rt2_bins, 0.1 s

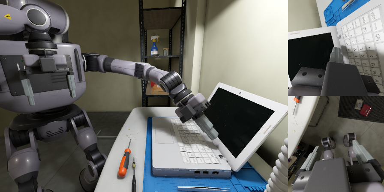R 359 -4 195, 0 0 -100, 0 -100 0, 94. L 703 335 72, 71 10 -70, -69 -12 -71, 0. Camera 828 -48 298, -72 63 -28, 66 75 -3

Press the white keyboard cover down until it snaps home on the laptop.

0 128 128 128 128 128 128 0 139 117 124 129 122 123 254
